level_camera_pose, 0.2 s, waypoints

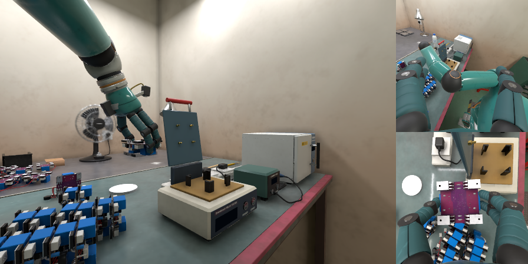R -143 44 476, 29 87 39, 78 2 -62, 68, tips 0 -47 145, 12 38 147, -12 38 147. L -159 -322 23, 47 29 83, 88 -15 -45, 126, tips 0 75 145, 12 -74 147, -12 -74 147. Camera 1024, 0 3 100, 100 0 0
R464511369529587539578502438068t500500500i500500500m500500500 L460419256547529583588485455126t500500500i500500500m500500500

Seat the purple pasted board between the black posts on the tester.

R475508364534587534569501428053t500524497i500481497m500481497
